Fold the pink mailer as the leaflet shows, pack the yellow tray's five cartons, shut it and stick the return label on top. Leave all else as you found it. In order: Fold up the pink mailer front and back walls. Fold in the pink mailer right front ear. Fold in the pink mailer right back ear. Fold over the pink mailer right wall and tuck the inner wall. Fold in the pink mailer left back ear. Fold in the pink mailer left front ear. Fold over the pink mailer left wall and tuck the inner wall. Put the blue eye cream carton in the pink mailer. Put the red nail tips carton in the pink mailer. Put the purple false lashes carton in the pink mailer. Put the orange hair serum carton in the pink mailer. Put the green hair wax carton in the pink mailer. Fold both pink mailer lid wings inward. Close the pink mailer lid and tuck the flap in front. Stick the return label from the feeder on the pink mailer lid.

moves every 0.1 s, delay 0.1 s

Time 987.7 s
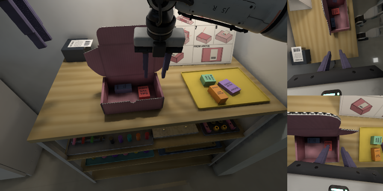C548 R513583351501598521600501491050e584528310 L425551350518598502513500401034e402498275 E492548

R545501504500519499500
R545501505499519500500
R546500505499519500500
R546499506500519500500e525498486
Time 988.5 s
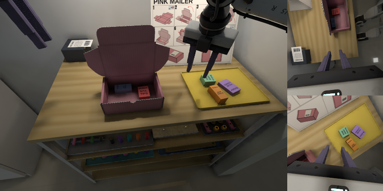C548 R551582355512598517581500441050e603528301 L425551350518598502513500401034e402498275 E492548

R547497507500518500500
R547496507500519499500
R547496507500519499500
R544497507500517500500
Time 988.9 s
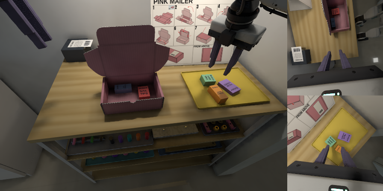C548 R572581358516598512561500420050e610529295 L425551350518598502513500401034e402498275 E492548

R527498504500511500500
R509499501
hold
hold
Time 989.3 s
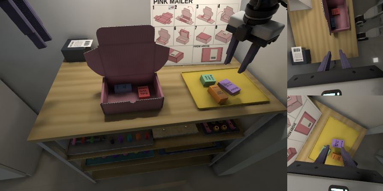C548 R584580360518598509546500411050e613529293 L425551350518598502513500401034e402498275 E492548

R506510498500500499540
R511519497500500499540
R512523496501500500540
R510522497501500500540
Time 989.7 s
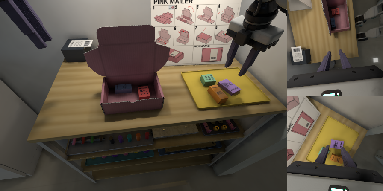C548 R587585359519598509546500411064e616532290 L425551350518598502513500401034e402498275 E492548

R507521498500500500521
R504521499
R502521499
R501519499e501502499
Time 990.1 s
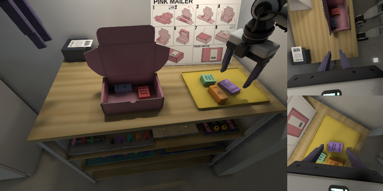C548 R590595358519598510546500411096e618535288 L425552350518598502513500401034e402498275 E492548

R500517500
R500515501
R500514500
R500511500
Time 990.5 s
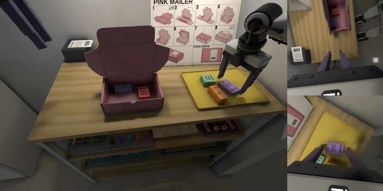C548 R590602358519598510546500411096e618536288 L425552350518598502513500401034e402498275 E492548

R500506500
R500502500
hold
hold
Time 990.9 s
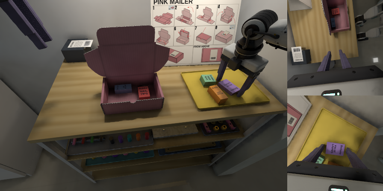C548 R590605358519598510546500411096e618537288 L425552350518598502513500401034e402498275 E492548

R500500500500500500460
R500500500500500500460
R500500500500500500460
hold
R500500500500500500460
R500500500500500500460
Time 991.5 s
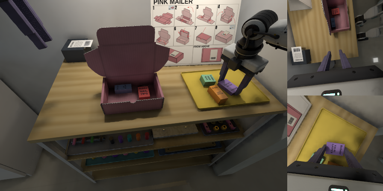C548 R590605358519598510546500411074e618537288 L425552350518598502513500401034e402498275 E492548

R500500500500500500490
R500500500500500500490
R500500500500500500490
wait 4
R500479500
R498460500
R491457499500497500500
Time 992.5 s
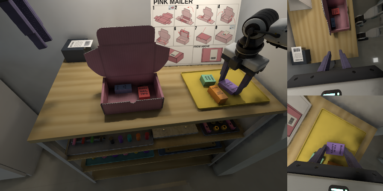C548 R590602358519598510546500411073e618536288 L425552350517598502513500401034e402498275 E492548

R481467498500493500500
R468479497500488500500
R456488495499484500500
R450494495499482499500
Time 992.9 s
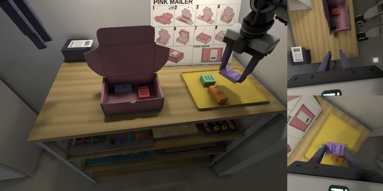C548 R582587357517598512555501417073e616532290 L425552350517598502513500401034e402498275 E492548

R449498495500482500500
R449499494500482500500e482495515
R449499494500482501500e479494516
R448499494500482501500e476495517
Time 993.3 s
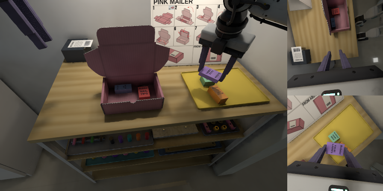C548 R560585355515598516576500435073e608530297 L425552350517598502513500401034e402498275 E492548

R447499494500481500500
R446499493500482500500
R446500492499483501500
R446500490499483501500
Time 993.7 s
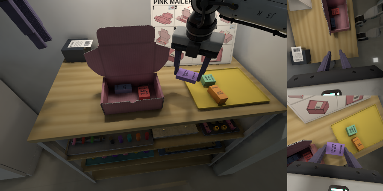C548 R536584352510598520591499458073e596528305 L425552350517598502513500401034e402498275 E492548

R446500489500484500500
R446501489501485500500
R446501489500485501500
R447501489500485501500
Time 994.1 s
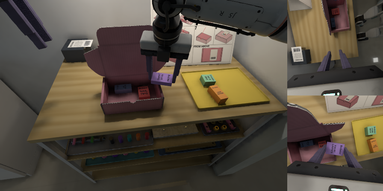C548 R512584347505598521598499482073e580527311 L425552350517598502513500401034e402498275 E492548

R447501489500486501500
R448502489500486500500
R452503489500487500500
R467508492501491501500
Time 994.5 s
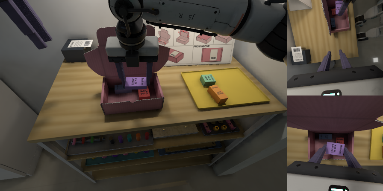C548 R489585342500598521600499504073e562527314 L425552350517598502513500401034e402498275 E492548

R482513496501495501500
R493522499
R497528500500499501500
R500528500
